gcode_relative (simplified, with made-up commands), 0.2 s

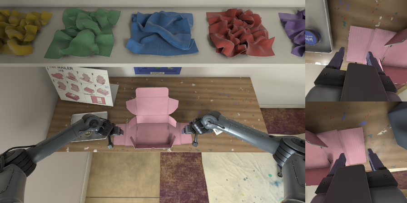R 339 -245 53, 0 5 -100, 2 -100 -5, 70. L 328 245 54, 0 -5 -100, 2 -100 5, 70. Base. Camera 216 0 937, 36 0 -93, 0 -100 0

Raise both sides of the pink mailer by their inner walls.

T1 G91 G1 X-1.2 Y0.4 Z-16.7
T2 G91 G1 X-0.6 Y-1.4 Z-16.7
